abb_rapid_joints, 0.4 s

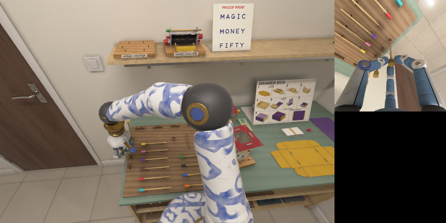R joints -14 28 42 102 -24 54 -41, 386 340 987, 6 6 -100, -28 96 4, 16, tips 0 -13 147, 16 9 146, -14 8 146. Torso joints 534. Base. Head -2 43. Camera 23 149 1564, 73 -2 -68, -3 -100 0
MoveAbsJ [-13.7,28.0,42.2,102.2,-23.9,53.6,-40.6], vmax, fine, tool0;
g_MoveTo 15.9;
Set_thumb [0.0,-12.7,146.8];
Set_index [16.0,9.4,146.3];
Set_middle [-14.2,8.5,146.4];
Set_torso [534.1];
Set_base [0.0,0.0,0.0];
Set_head [-1.6,43.1];

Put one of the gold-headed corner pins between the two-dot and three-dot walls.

g_MoveTo 0.0;
Set_thumb [0.0,-6.0,145.2];
Set_index [9.9,5.2,144.2];
Set_middle [-7.8,4.2,144.4];
Set_base [0.1,0.0,0.0];
